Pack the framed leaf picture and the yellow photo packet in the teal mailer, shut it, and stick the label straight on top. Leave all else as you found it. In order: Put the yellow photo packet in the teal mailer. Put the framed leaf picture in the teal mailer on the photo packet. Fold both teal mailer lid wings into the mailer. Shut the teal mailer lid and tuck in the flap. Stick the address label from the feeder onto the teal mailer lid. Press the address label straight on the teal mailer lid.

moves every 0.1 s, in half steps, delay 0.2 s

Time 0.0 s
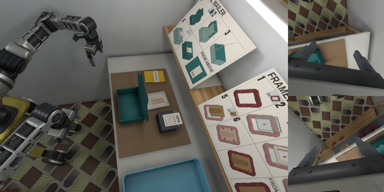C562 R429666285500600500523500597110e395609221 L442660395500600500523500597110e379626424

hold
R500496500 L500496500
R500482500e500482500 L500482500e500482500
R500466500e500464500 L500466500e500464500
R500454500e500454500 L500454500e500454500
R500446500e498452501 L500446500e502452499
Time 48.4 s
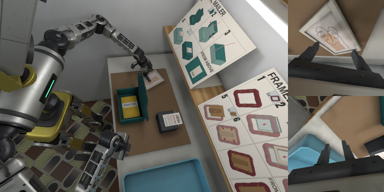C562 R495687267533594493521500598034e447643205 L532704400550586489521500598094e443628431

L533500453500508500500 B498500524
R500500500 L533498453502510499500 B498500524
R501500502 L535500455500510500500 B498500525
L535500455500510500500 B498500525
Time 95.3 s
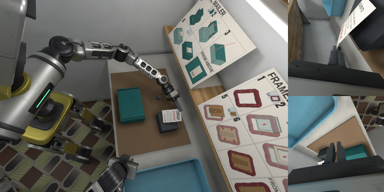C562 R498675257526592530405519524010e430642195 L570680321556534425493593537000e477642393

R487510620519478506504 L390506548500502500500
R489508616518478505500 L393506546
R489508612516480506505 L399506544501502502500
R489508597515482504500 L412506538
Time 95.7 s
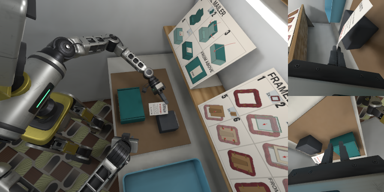C562 R496677283515588546401511510018e440648208 L548680332556532424493594535000e460641412

R491506579512486504500 L427506531
R492506571511488505500 L434506528502502499500
R493504568511488505503 L439504527
R493504565511488502500 L440504526
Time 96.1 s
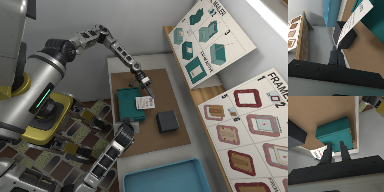C562 R494679305504583556400507497023e446652221 L530681341556533424493593535000e445637423

R494504562511488502500 L442504525
R493504561509488503500 L444504524501500502500e439498510
R494504555508490504500 L450504522e438504506
R495504547507492503500 L457504522e443504502
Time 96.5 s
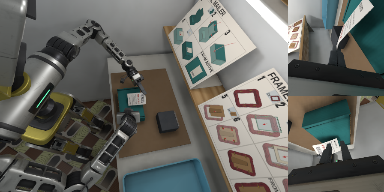C562 R493680321495577564401505487026e450653234 L515682348555534424494593537000e429634428

R498502528506494501503 L475502512
hold
L500500500
hold
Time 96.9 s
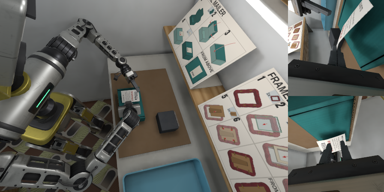C562 R492681329490574566402504482026e451654239 L508682352555534424493593537000e421634428

hold
hold
L501516497500498500500
R500502500 L499532496500496500500e489536488
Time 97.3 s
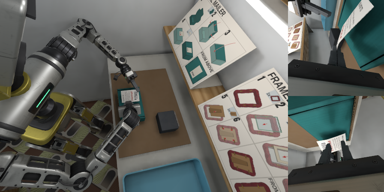C562 R492681329490574567402504482029e451654239 L508682352555534424493593537000e421634428

R499516503 L498538497500496500500e483546482
R497532507 L499536498500496500500e483542482
R497538507 L500530500
R499534506500502500500 L500524500500498500500
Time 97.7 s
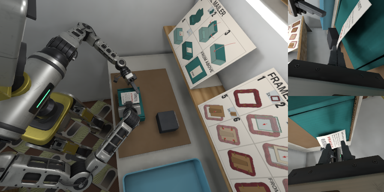C562 R492682329491574567402504482029e451654239 L507688351557534425492593537000e419640426

R499520503 L500514500
R498506501 L500504500
hold
hold
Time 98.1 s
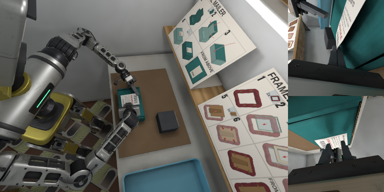C562 R492689331491574567402504482029e449657241 L508693351558534426492593536000e417646423

R498504511
R495508525
R493516536
R493520536
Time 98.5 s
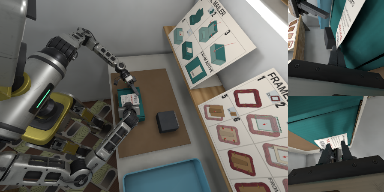C562 R491690333491574567402504483029e449657243 L507693351558534426492593536000e418645424

R495524525
R498526511
R499524503
R500520500 L500500500500500500512
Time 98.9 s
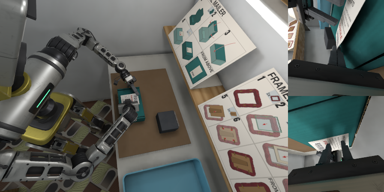C562 R490695339491574567402504483029e448658247 L507693351558534426492593536000e418645424

hold
R499512498
hold
R499512498497500499500 L498500501
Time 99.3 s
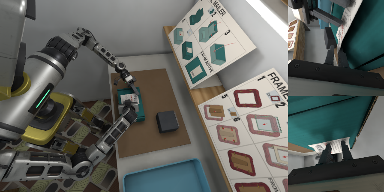C562 R490696339491573567402504482029e448659248 L507693351558534426492593537012e418645424

L496496505
L489490512500500500507
L482480527e466486504
L473472538500500500520e450486500
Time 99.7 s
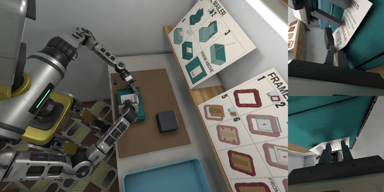C562 R490696339491573567402504482029e448659248 L507692351558534426492593536015e417645424

L473450545e442478501
L475432546500500500511e441474499
L483436538e449486493
L489450530e464498490
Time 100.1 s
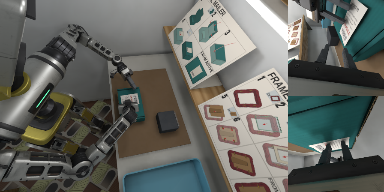C562 R490696339491574567402504482029e448659248 L501683360558534426492593537050e407641425

L496472515e481502494
hold
hold
hold
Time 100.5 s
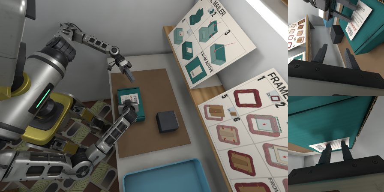C562 R490696339491573567402504482029e448659248 L499675365558535426492593537050e399639423

L501500502
hold
R501506497
R501496497
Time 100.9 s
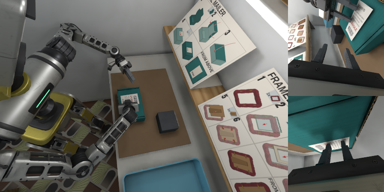C562 R490696339491573567402504482029e448659248 L499675365558534426492593537050e399639423

R514488500
R541484506
R548492511
R537504509
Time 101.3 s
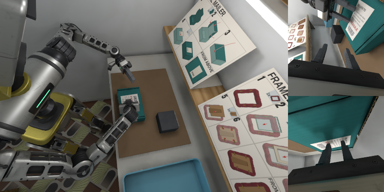C562 R494694339491574566402504482029e450656250 L499675365558534426492593537050e399639423

R519514504
R508516502
R503514501
R500512500
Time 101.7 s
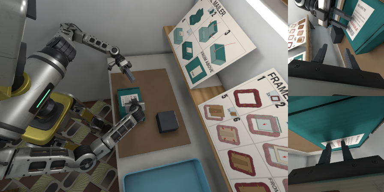C562 R499696340491574567402504482029e452654255 L499675365558534426492593537050e399639423

R500506500
R500496500
R498488508
R496486522
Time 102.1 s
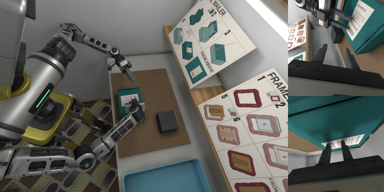C562 R500696340491574567402504482029e451654255 L499675365558534426492593537050e399639423

R495494528
R496506522
R498514511
R499518503
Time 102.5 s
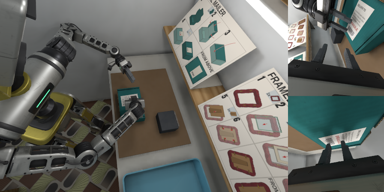C562 R499694345491574566402504482029e452653257 L499675366558534426492593537050e399639423

R500516500
hold
hold
hold
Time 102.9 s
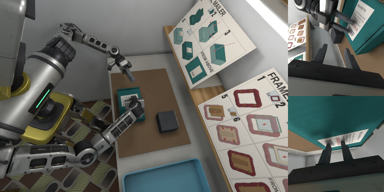C562 R499696346491574567402504482029e451653259 L499675365558534426492593537050e399639423

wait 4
R500506500
R500496500
R498488508e507490500
R495486525
R494494531
